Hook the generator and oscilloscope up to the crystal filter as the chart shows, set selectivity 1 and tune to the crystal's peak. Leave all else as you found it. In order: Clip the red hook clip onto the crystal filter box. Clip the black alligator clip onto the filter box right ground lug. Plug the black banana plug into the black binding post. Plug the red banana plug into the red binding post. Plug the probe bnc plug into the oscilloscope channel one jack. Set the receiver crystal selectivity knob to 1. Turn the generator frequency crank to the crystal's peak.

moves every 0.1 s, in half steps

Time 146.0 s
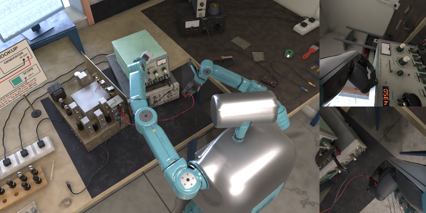C553 R516801496420544460534589530000t518537606i519554608m507545563e609782482 L464762523472579555445534424000t517460606i520449608m506457569e473738409

R493488583471528514500
R473492564477522510500
R459496539488512505500
R455498520
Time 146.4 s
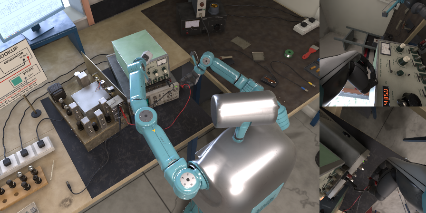C553 R511799510411531466530595509000t518537606i519554608m507545563e603780483 L464762523472579555445534424000t517460606i520449608m506457569e473738409

R462502507
R474502504 Li500502499
R486502503
hold
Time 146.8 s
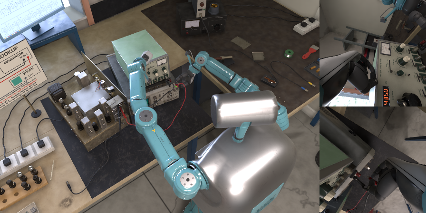C553 R505799511411532467530595510000t518537606i519554608m507545563e597778483 L464762523472579555445534424000t517460606i520449608m506457569e473738409

hold
hold
hold
hold
